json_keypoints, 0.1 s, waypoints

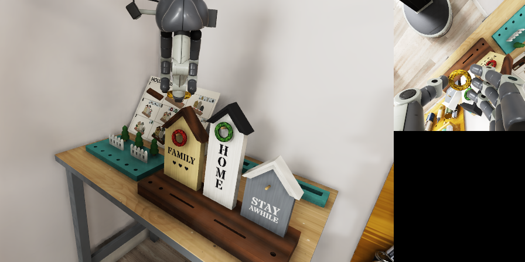R 566 109 380, 1 1 -100, 55 83 1, 47, tips 0 -34 175, 30 29 177, 0 36 178, -30 29 177. Base. Camera 272 -315 492, 59 71 -38, 79 -61 8
{"arm": {"points": [565.1, 107.7, 499.9, 547.4, 81.2, 379.5, 584.5, 136.7, 380.3], "thumb": [0.0, -34.1, 175.3], "index": [30.3, 29.3, 177.1], "middle": [0.0, 36.0, 178.3], "ring": [-30.3, 29.2, 177.0]}, "base": [0.0, 0.0, 0.000]}

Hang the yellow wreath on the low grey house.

{"arm": {"points": [564.5, 107.6, 497.9, 553.2, 86.0, 377.5, 581.8, 130.0, 378.4], "thumb": [0.0, -29.0, 173.7], "index": [30.3, 30.1, 177.1], "middle": [0.0, 26.2, 176.3], "ring": [-30.3, 29.9, 177.1]}, "base": [-0.6, 0.0, 0.000]}
